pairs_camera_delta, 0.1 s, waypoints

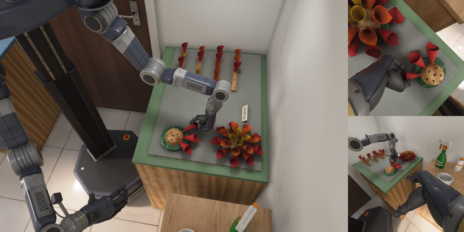R -234 270 909, -1 -17 99, 98 -21 -3, 96, tips 15 -12 123, 21 106 124, 4 106 125, -13 107 122, -28 104 102. L 90 44 1184, -76 23 61, -53 -76 -37, 9, tips 15 -30 124, 15 -63 125, 6 -45 63, -10 -43 56, -22 -42 51. Base. Camera 1066, -5 -56 -83

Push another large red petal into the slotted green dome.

R: position x=+0 y=+0 z=+0 rotation rx=+0.0 ry=+0.0 rz=+0.0 | L: position x=-5 y=+3 z=+0 rotation rx=+0.0 ry=-0.3 rz=+0.5 grip=-8 thumb thumb_x=+1 thumb_y=-8 thumb_z=-2 index index_x=+1 index_y=+8 index_z=-2 middle middle_x=+0 middle_y=+0 middle_z=+0 ring ring_x=+0 ring_y=+0 ring_z=+0 little little_x=+1 little_y=+1 little_z=+1 | base forward=+0 left=+0 turn_left=+0.0
